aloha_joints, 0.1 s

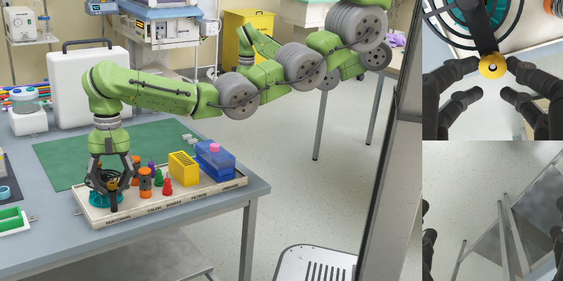R joints 0 -26 72 71 109 161 20, 443 -194 68, 0 0 -100, 1 100 0, 126, tips 18 -74 147, 18 74 147, -18 74 147, -18 -74 147. L joints 35 55 1 50 125 135 123, 563 562 97, -5 8 -100, -87 -50 0, 24, tips 19 20 148, 18 -20 147, -18 -18 146, -18 17 147. Torso joints 652. Base. Camera 67 1344 650, 28 -86 -43, -95 -32 3
[0.612, 0.966, 0.016, 0.881, 2.173, 2.353, 2.152, 0.19, 0.019, 0.020, 0.148, 0.018, -0.020, 0.147, -0.018, -0.018, 0.146, -0.018, 0.017, 0.147, -0.007, -0.448, 1.251, 1.241, 1.900, 2.803, 0.344, 1.00, 0.018, -0.074, 0.147, 0.018, 0.074, 0.147, -0.018, 0.074, 0.147, -0.018, -0.074, 0.147, 0.652, 0.000, 0.000, 0.000]

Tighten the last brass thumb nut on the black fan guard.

[0.613, 0.939, 0.052, 0.879, 2.220, 2.303, 1.753, 0.04, 0.018, -0.005, 0.135, 0.018, 0.012, 0.131, -0.018, 0.012, 0.131, -0.018, -0.013, 0.131, -0.007, -0.448, 1.251, 1.241, 1.900, 2.803, 0.345, 1.00, 0.018, -0.074, 0.147, 0.018, 0.074, 0.147, -0.018, 0.074, 0.147, -0.018, -0.074, 0.147, 0.652, 0.000, 0.000, 0.000]
